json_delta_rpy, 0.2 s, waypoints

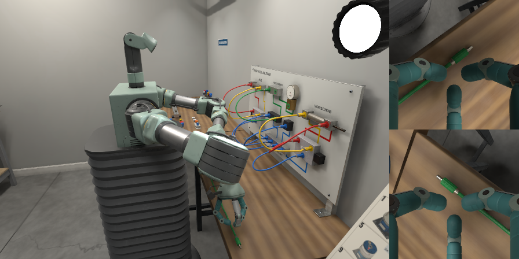R 311 -406 48, -1 -47 -88, 1 88 -47, 21, tips 0 -18 132, 15 9 132, -16 9 132. L 316 -49 47, 1 47 -88, 1 88 47, 20, tips 0 18 133, 16 -9 133, -16 -9 133. Base. Camera 95 -955 610, 16 92 -35, 98 -18 -4

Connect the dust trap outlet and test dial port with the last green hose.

{"right": {"position": {"x": 2.5, "y": -3.5, "z": -19.1}, "rotation": {"roll": 0.3, "pitch": -0.2, "yaw": 0.3}, "grip": 0.05, "thumb": {"thumb_x": 0.0, "thumb_y": 3.5, "thumb_z": -2.0}, "index": {"index_x": -5.0, "index_y": -3.0, "index_z": -3.0}, "middle": {"middle_x": 5.0, "middle_y": -3.0, "middle_z": -3.0}}, "left": {"position": {"x": 2.1, "y": 4.2, "z": -18.8}, "grip": 0.06, "thumb": {"thumb_x": 0.0, "thumb_y": -3.0, "thumb_z": -2.0}, "index": {"index_x": -4.5, "index_y": 2.5, "index_z": -2.5}, "middle": {"middle_x": 4.5, "middle_y": 2.5, "middle_z": -2.5}}, "base": {"forward": 0.3, "left": 0.0, "turn_left": 0.0}}
